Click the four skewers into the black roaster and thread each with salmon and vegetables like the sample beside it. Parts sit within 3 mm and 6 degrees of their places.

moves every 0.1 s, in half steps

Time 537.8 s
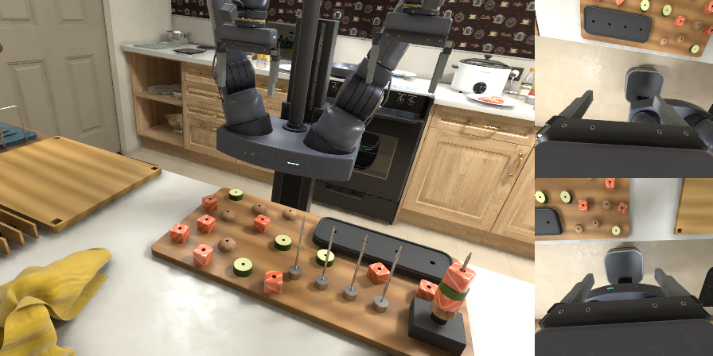C528 R494541441500600500406500533110e464469512 L572528423500600500406500534110e604471494

R499498502 L499498502
B505502500
B517506500
B532511500
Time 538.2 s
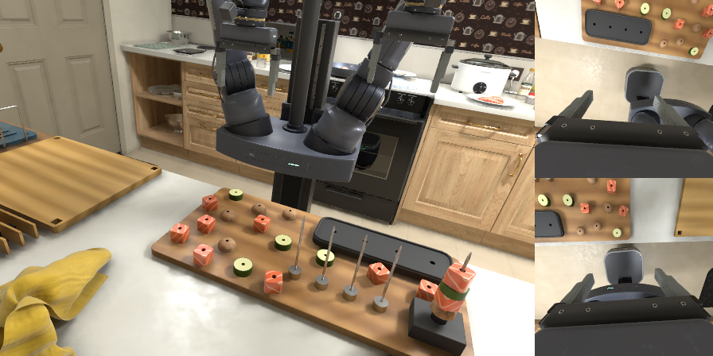C528 R494541437500600500406500533110e464469509 L572528419500600500406500534110e604471491

B541514500
R500502494 B543515500
L501500502 B537512500
B521507500
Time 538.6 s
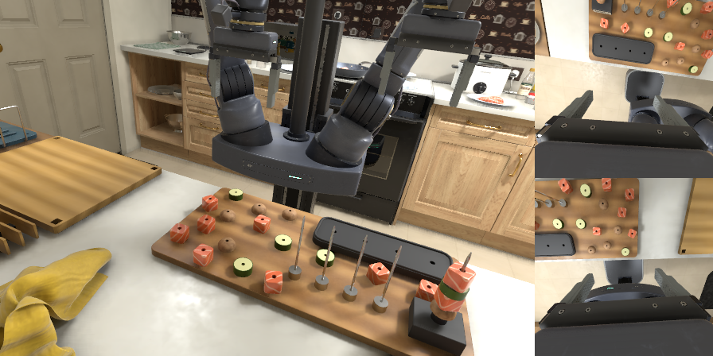C528 R493542417500600501406500533110e464469490 L572529399500600501406500534110e604471473

hold
R500496513 L500494513
hold
hold
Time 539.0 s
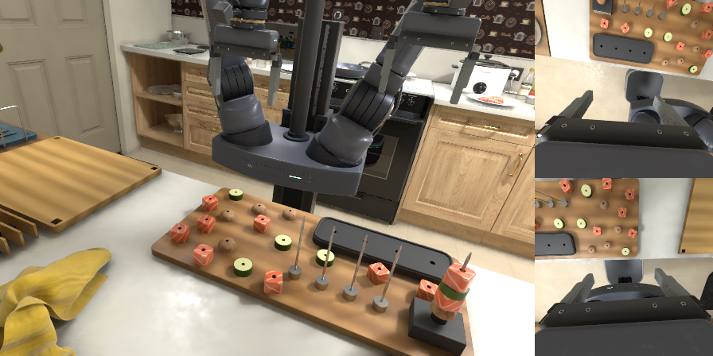C528 R494541418500600500406500533110e463469489 L572528400500600500406500534110e604471472

hold
hold
hold
R481498514 L495504491502500499460
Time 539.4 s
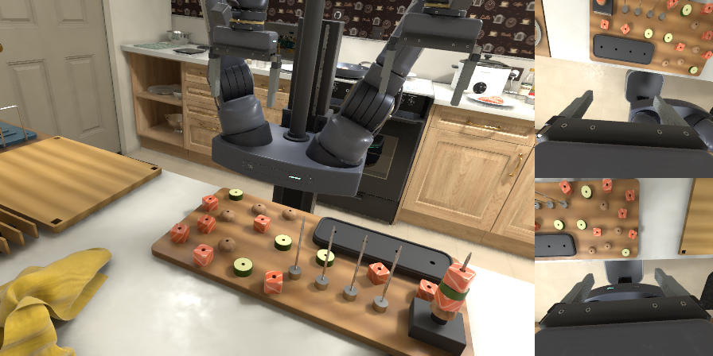C528 R493541418500600500406500533110e464469489 L572528399500600500406500534110e604471471

R459498523 L489512472504500499460
R442500530 L480524448505502496460
R436500536 L475536430509502495500
R430498538 L474548422511502497500
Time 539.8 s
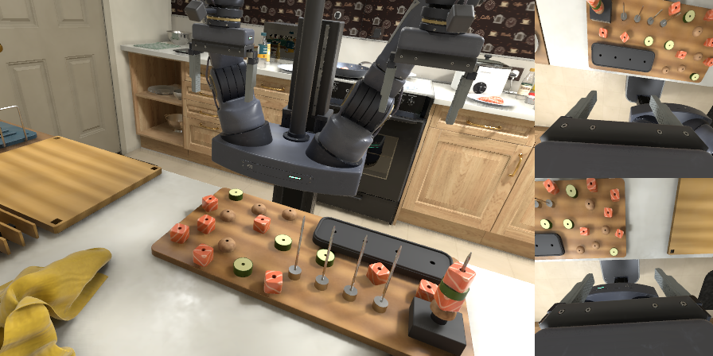C528 R481541424500600500406500533110e459469497 L567535387503600507406500535089e599472456

R425498542 L477556423511502497460
R420498545 L479564425511502495460
R416498548 L480566429513502494460
R415500549 L481568431513502494471
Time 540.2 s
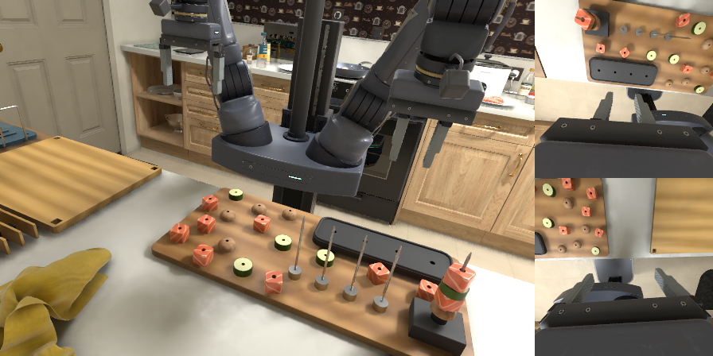C528 R463541433500600500406500533110e453470509 L563549370507598517407500536031e591477434

R413500550 L482572432513502494500
R414498547 L485574438513502494500
R416498547 L486576440513502494500
R420500545 L488580445513502494500
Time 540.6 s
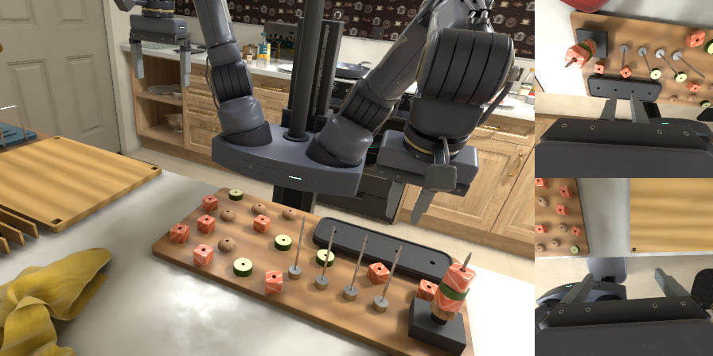C528 R444541443501600500406501533110e452472520 L559566356511595528407500537024e582491413

R423500542 L487584452513502496500
R429498541 L490582461511502497500
R434498539 L496576472511502495500
R445498533 L498556486507502496500
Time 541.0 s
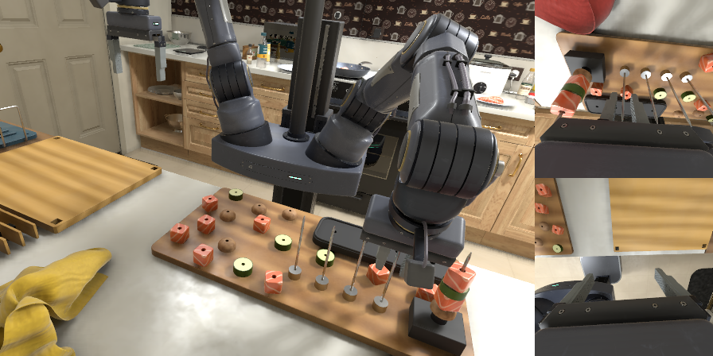C528 R429541451501600500406500533110e452473525 L557583348515592536408500539024e574508399

R454498527 L499536496
R474498516 L500514500500500500500
L502502501
hold
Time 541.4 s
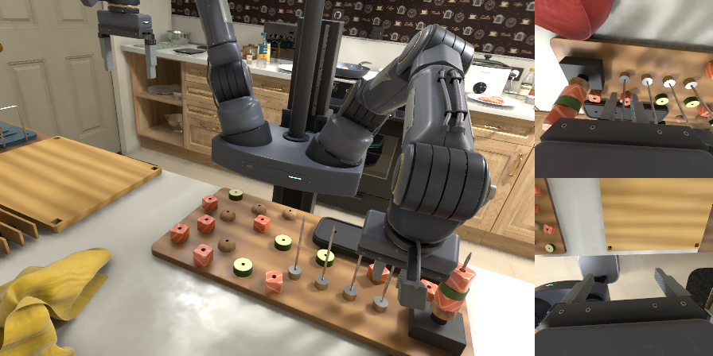C528 R424541454500600500406500533110e453473526 L557586347516592537408500539024e573512397

hold
hold
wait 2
L501496504
R501498504
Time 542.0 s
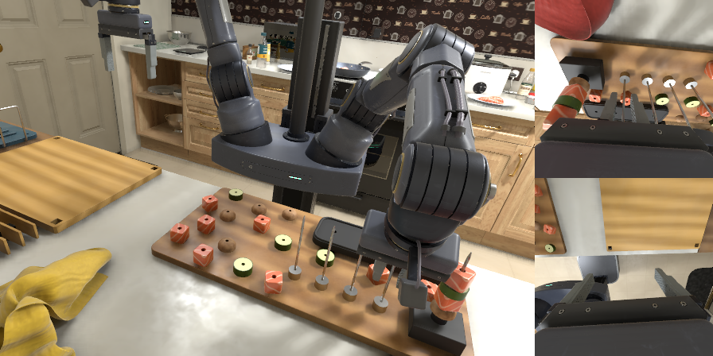C528 R424541454500600500406500533110e453473526 L557586347516592537408500539024e573512397

hold
hold
hold
L500510500502500499500
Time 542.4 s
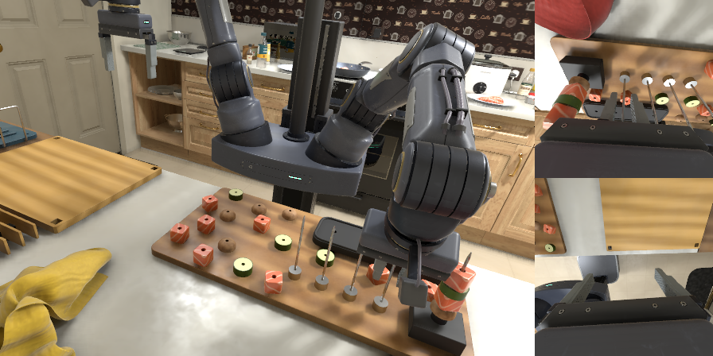C528 R424541454500600500406500533110e453473527 L557586348515592537408500539024e573511398

L500522500
L501534502
L501538502
L501530502
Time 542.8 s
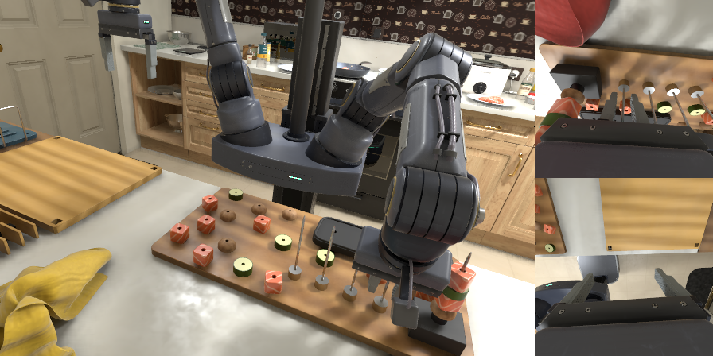C528 R424541454500600500406500533110e453473527 L557594347516591538408500539024e572515396

L502520501
L502508501
hold
L501498502
L501498502499500498476
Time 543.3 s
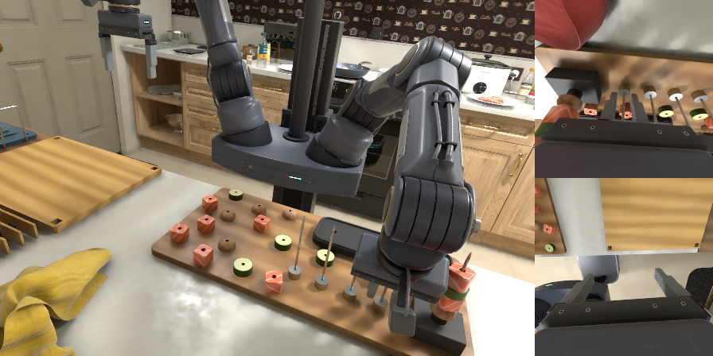C528 R424541454500600500406500533110e453473527 L557595347516591538408500539024e572516395

hold
hold
hold
hold
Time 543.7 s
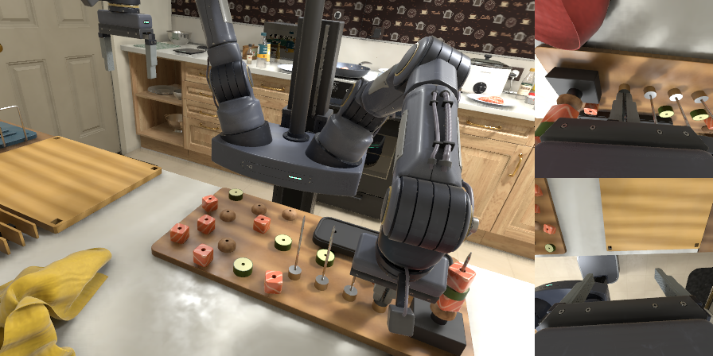C528 R424541454500600500406500533110e453473527 L557595347517591538408501539003e572516395

hold
hold
hold
L501482502
L501462502501500502500
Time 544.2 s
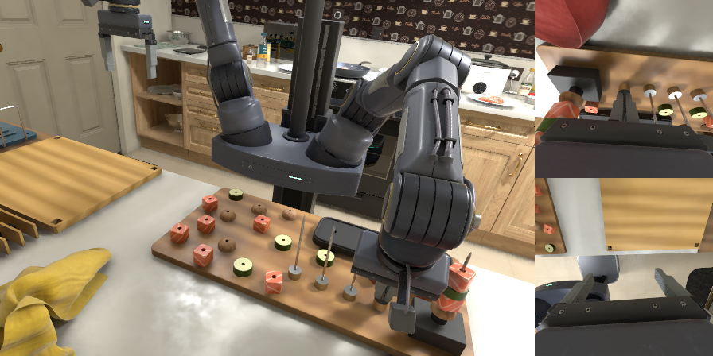C528 R424541454500600500406500533110e453473527 L557593347516591538408501539003e572516396

L501434502
L504418505
L517428516
L536448529
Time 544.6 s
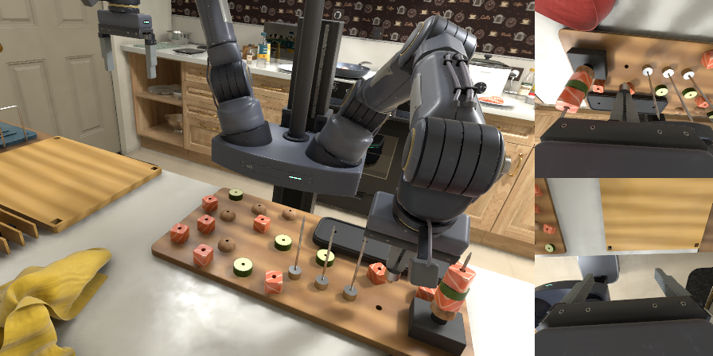C528 R424541454500600500406500533110e453473527 L560578349516591538408500539003e574509399

L563474548
R502498501 L579498562
L583514567e566452547
L582522565
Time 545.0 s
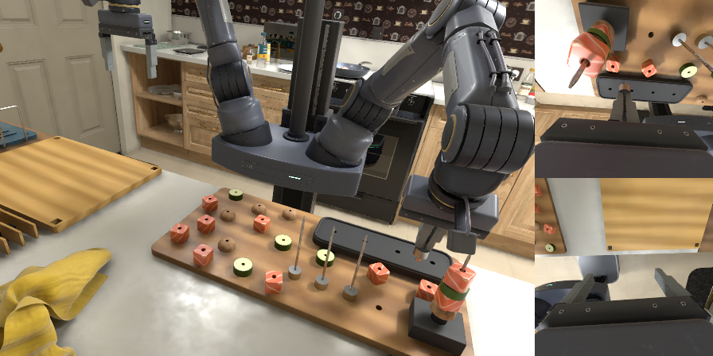C528 R424541454500600500406500533110e453473527 L576579362516591538408500539003e586496409

L577526560500500500500
L566528551
L545526537
L523522522
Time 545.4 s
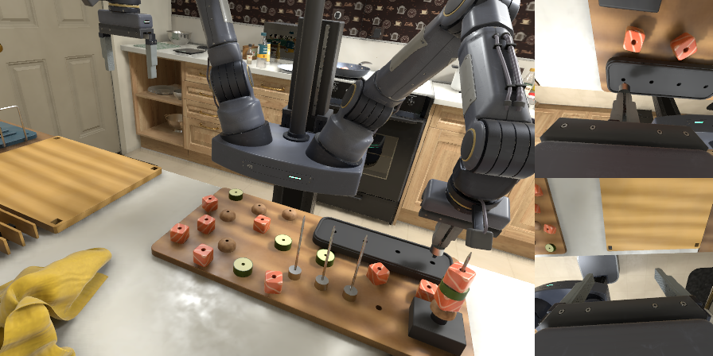C528 R424541454500600500406500533110e453473526 L588585372516591538408500539003e594492415

L509512510
hold
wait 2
L500506500498500501500
L500512500
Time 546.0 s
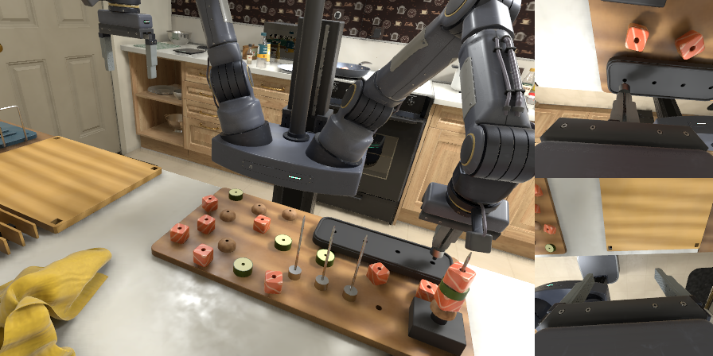C528 R424541454500600500406500533110e452473526 L589587372516591537408500539003e595492415

L501514502
L501512502
L501506502
hold
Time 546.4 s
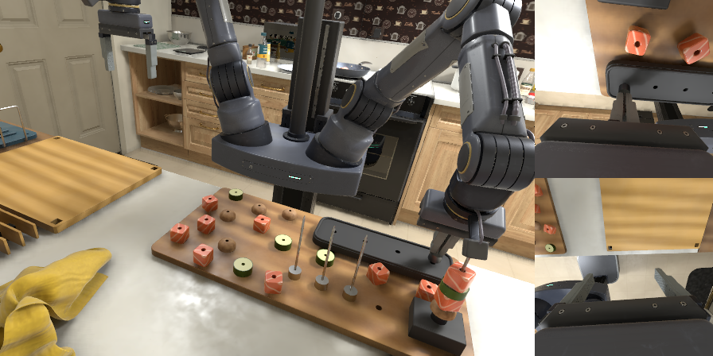C528 R424541454500600500406500533110e453473526 L589589372516591537408500539003e595493414

hold
L499510502
L499520502
L501522502
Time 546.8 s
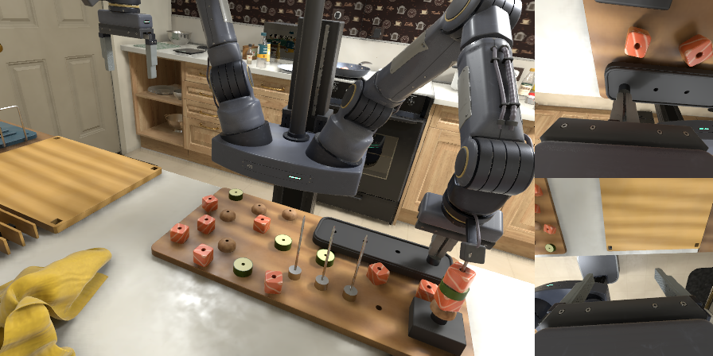C528 R424541454500600500406500533110e453473526 L589591372516591537408500539003e594494413

L501522502
hold
hold
hold
L501512504
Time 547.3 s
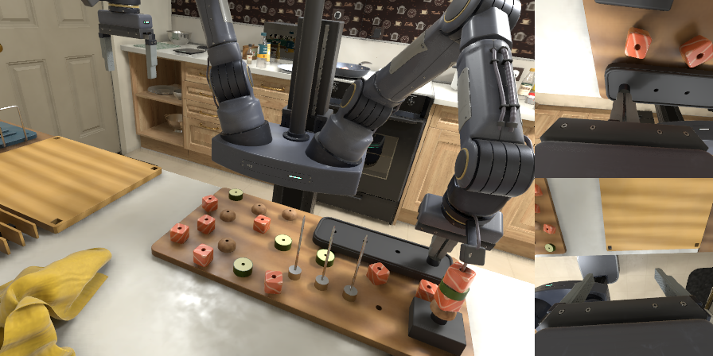C528 R424541454500600500406500533110e453473526 L589591372516591538408500539003e594494413

L501502504
L501498504
L501496502
L501494502
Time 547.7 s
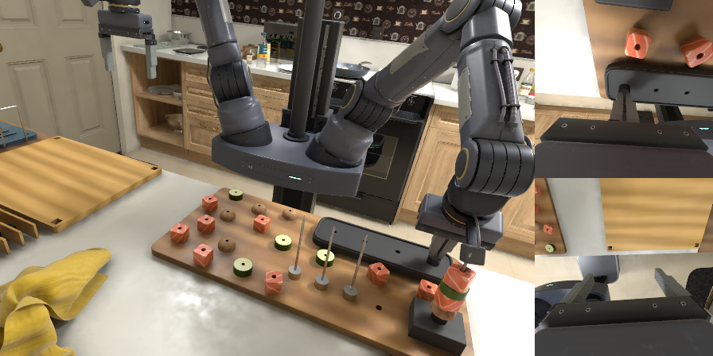C528 R424541454500600500406500533110e452473526 L589591372516591538408500539003e594494413

hold
hold
L501496502
L501498502500500500521
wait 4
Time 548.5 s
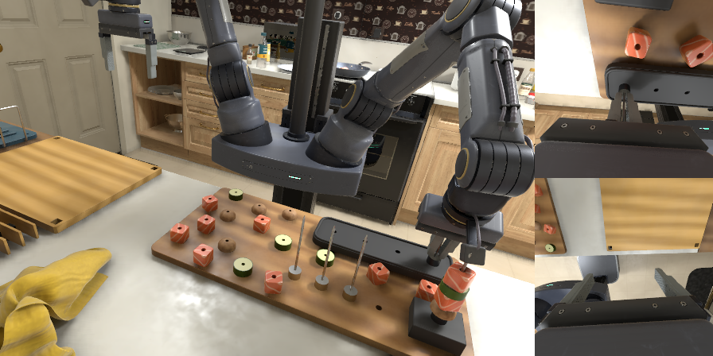C528 R424541454500600500406500533110e453473526 L589591372516591538408500539015e594494413

hold
hold
hold
L497482497
L490464488
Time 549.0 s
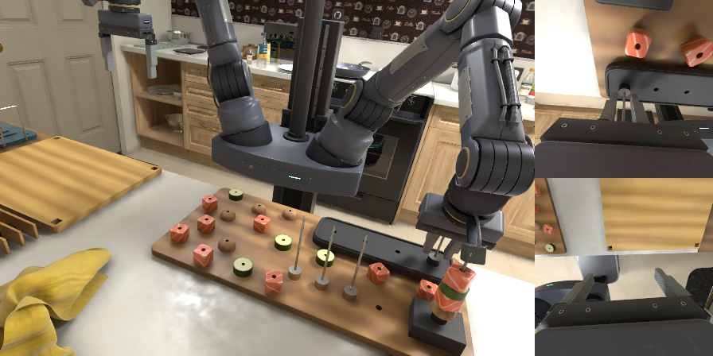C528 R424541454500600500406500533110e453473526 L589590372516591538408500539024e594493414

L477440473
L461428460
L442434447500498500500
L425452439
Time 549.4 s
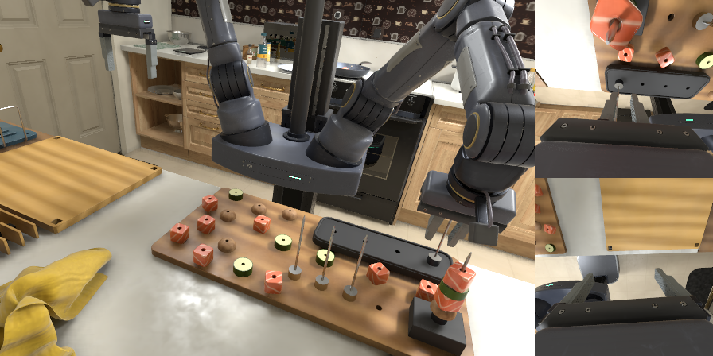C528 R424541454500600500406500533110e453473526 L581576363515591537408500538024e589494412

L416478438500496500500
L410498439
L407514441500498500500
L408522446500498500500
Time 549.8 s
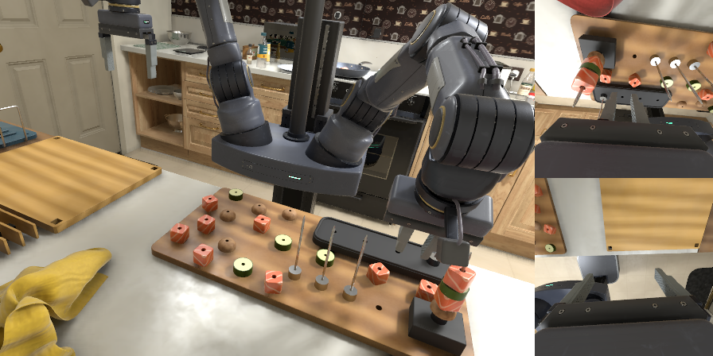C528 R424541454500600500406500533110e452473526 L562575349515591538407500536024e576506400

L413530462498496501500
L423536482498496501500
L452538515
L481536539
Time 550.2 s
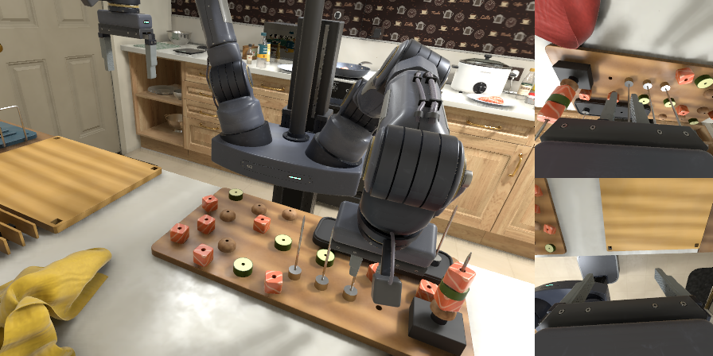C528 R424541454500600500406500533110e453473527 L546582345514591538406500535024e565517395

L501524546498498501500
L507514536
L506506519
hold
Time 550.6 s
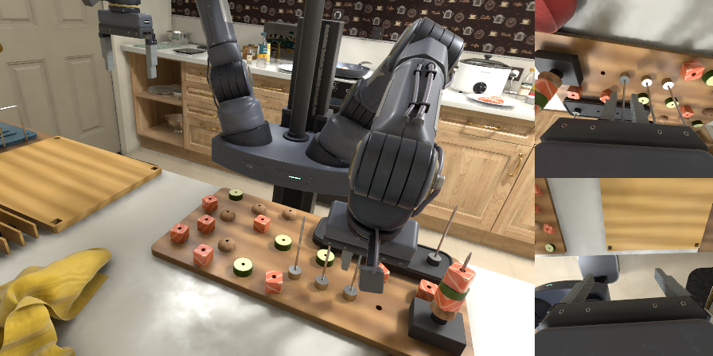C528 R424541454500600500406500533110e453473527 L546586352514592538406500534024e569510399

hold
hold
L502510501
L502522501502500499500
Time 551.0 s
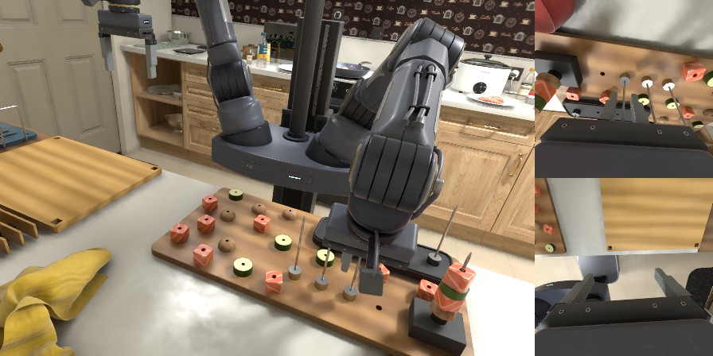C528 R424541454500600500406500533110e453473527 L546588352514591538406500534024e569510398

L502532499
L500536500
L501528502
L501518504
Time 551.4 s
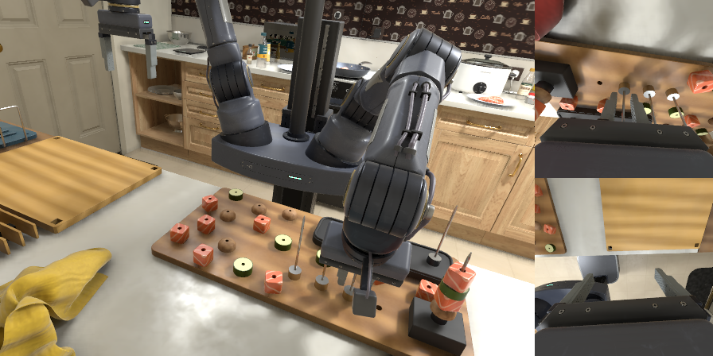C528 R424541454500600500406500533110e453473527 L546595352514591539406500534024e568514397

L501508502
hold
L502498501
L502498501498500501476
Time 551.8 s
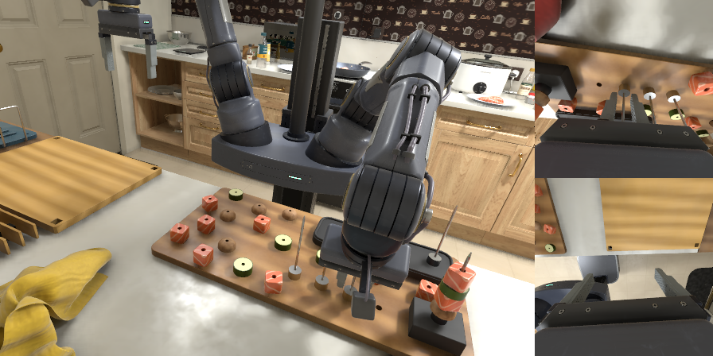C528 R424541454500600500406500533110e453473527 L546595352514591538406500534024e568514396

hold
hold
hold
hold
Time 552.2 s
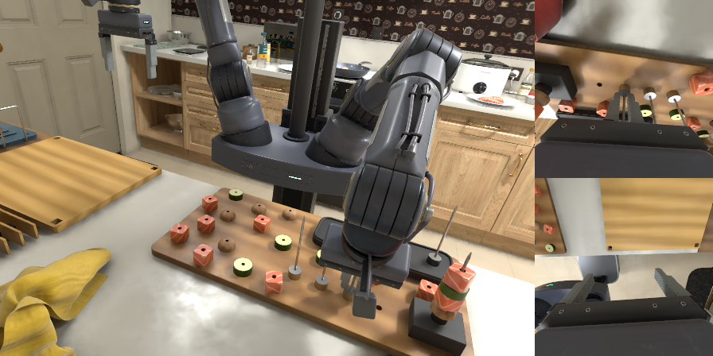C528 R424541454500600500406500533110e453473527 L546595352514591538406500534006e568514397

hold
hold
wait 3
L501484502
L501470502
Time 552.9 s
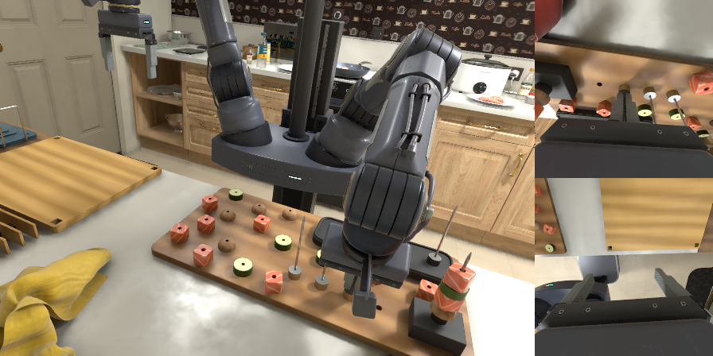C528 R424541454500600500406500533110e453473527 L546594352514591538406500534003e568513397

L501456502
L504450505
L520456519
L542470533e540460521
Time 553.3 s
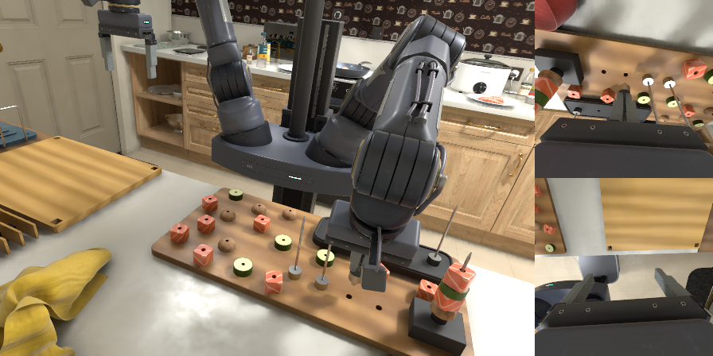C528 R424541454500600500406500533110e453473527 L548585353514592538406500534003e570508400

L565480547502500499500
L574488557
L578494564
L574500565
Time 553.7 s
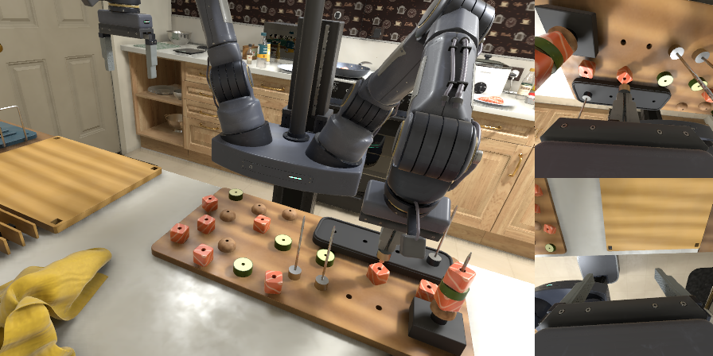C528 R424541454500600500406500533110e453473527 L563583365514591538406500534003e582496408

L565506562
L552512555
L534512542
L517510528
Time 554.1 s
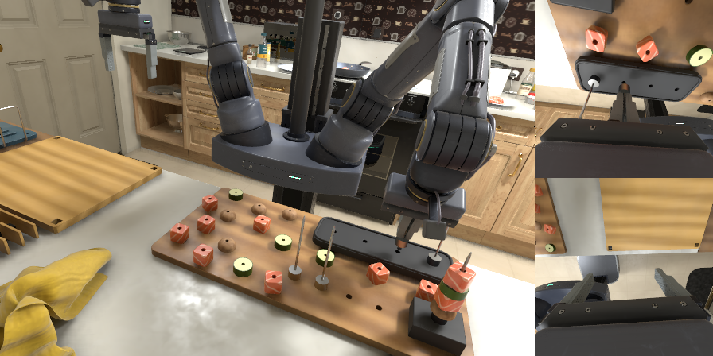C528 R424541454500600500406500533110e453473526 L574585376514591539406500534003e590490416

L506504513
hold
L501498502
hold
L501500502
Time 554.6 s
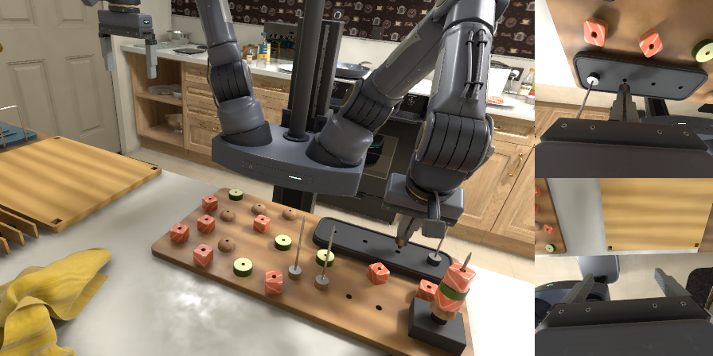C528 R424541454500600500406500533110e452473526 L575586378514591539406500534003e590489416

L501506502
L501512502
L501516502
L501514502
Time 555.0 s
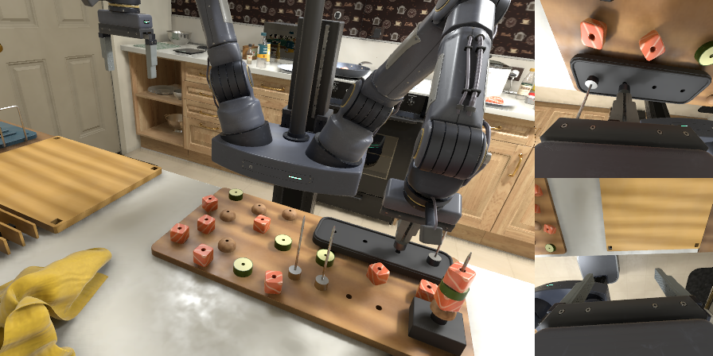C528 R424541454500600500406500533110e453473526 L575589378514591539406500534003e590490415

L501506502
hold
hold
L501508502
L501520502
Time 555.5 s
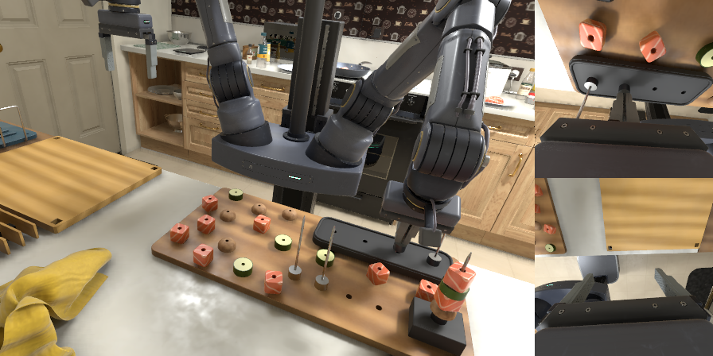C528 R424541454500600500406500533110e453473526 L575590378514591539406500534003e590491415

L501522502
L501522502
L501522502
hold
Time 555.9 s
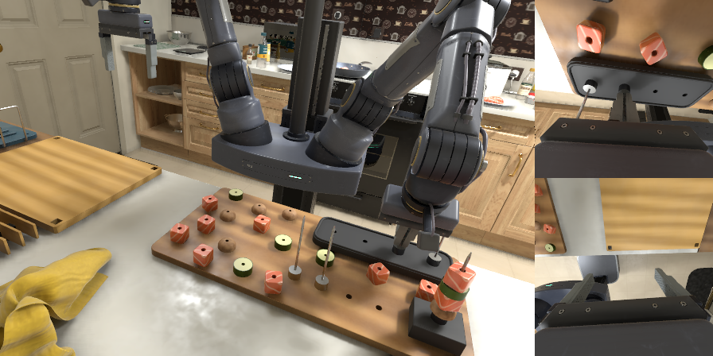C528 R424541454500600500406500533110e452473526 L575591378514591539406500534003e590492414

hold
hold
L501512502
L501502502
L501498502
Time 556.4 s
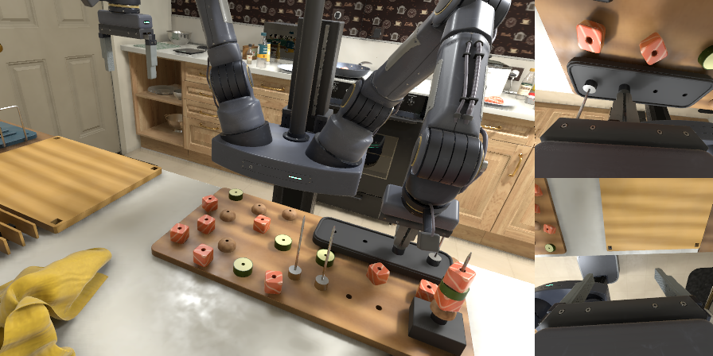C528 R424541454500600500406500533110e453473526 L575591378514591539406500534003e590492414

L501496502
L501494502
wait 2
L501496502
L501498502500500500521
hold
